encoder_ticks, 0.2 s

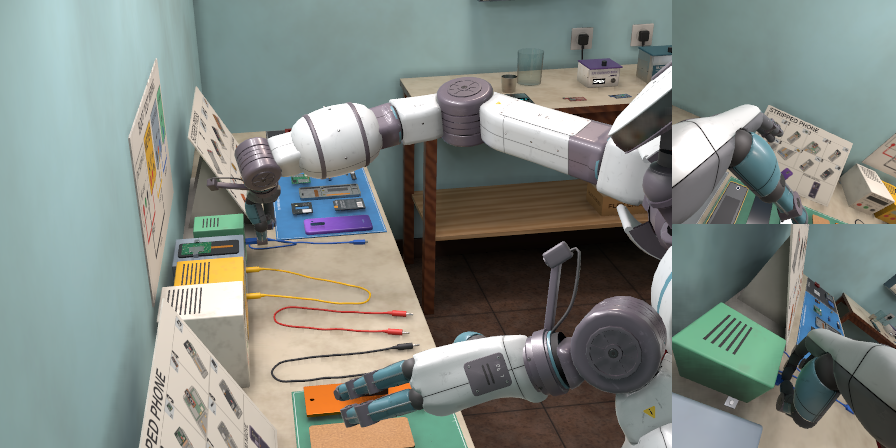R joints 132 43 -107 67 68 -92 106, 912 -471 41, -5 5 -100, 14 -99 -6, 0, tips 24 50 132, 29 70 135, 9 55 86. L joints 22 60 57 142 76 -80 88, 529 410 323, 52 -63 -57, -77 -64 0, 119, tips 21 14 152, 30 -130 154, 6 -130 154. Torso joints 283. Base. Camera 467 1207 891, 15 -89 -42, -99 -15 -3
3555,2533,826,2815,2819,1005,3259,0,24,50,132,29,70,135,9,55,86,2300,2736,2698,3659,2910,1142,3050,119,21,14,152,30,-130,154,6,-130,154,283,0,0,2048

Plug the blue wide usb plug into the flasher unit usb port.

3555,2528,825,2811,2819,1005,3252,6,24,40,134,26,78,135,9,54,93,2300,2737,2697,3660,2909,1143,3051,119,21,13,152,30,-130,154,6,-130,154,283,0,0,2049
